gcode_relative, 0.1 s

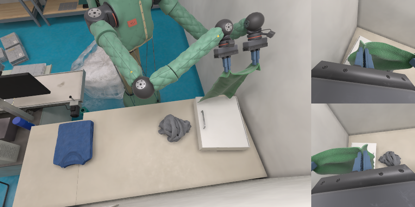R 836 96 618, 65 -31 -69, -43 -90 0, 4. L 909 249 618, 65 -31 -69, -43 -90 0, 4. Base. Camera 1014 -550 1313, -36 28 -89, 66 75 -3

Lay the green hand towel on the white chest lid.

T1 G91 G1 X5.4 Y1.5 Z-15.1 A0.8 B1.6 C-1.1 S0.0
T2 G91 G1 X8.6 Y0.6 Z-15.6 A0.8 B1.3 C-1.1 S0.0
